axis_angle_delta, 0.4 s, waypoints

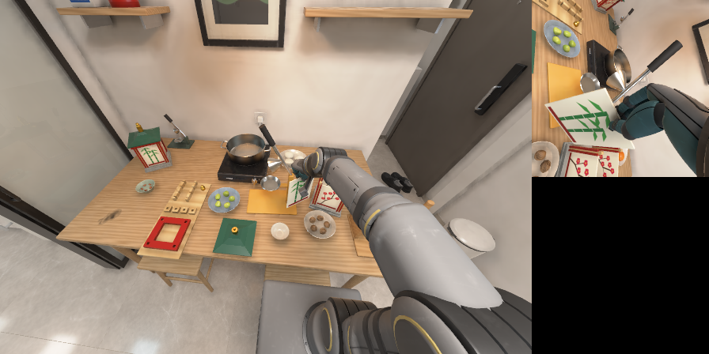R 451 82 349, 23 -25 -94, 78 62 2, 0, tips 13 35 104, 20 44 105, 5 43 105. Base. Head 6 46. Camera 20 165 788, 69 7 -72, 10 -100 0

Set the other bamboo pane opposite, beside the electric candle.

position: 0.0 0.0 0.0; rotation: -0.97 -0.22 -0.11 0.1; thumb: 0.5 3.9 -2.8; index: -0.5 -1.9 -1.1; middle: -0.3 -2.3 -1.7
base: 0.2 -2.9 0.0
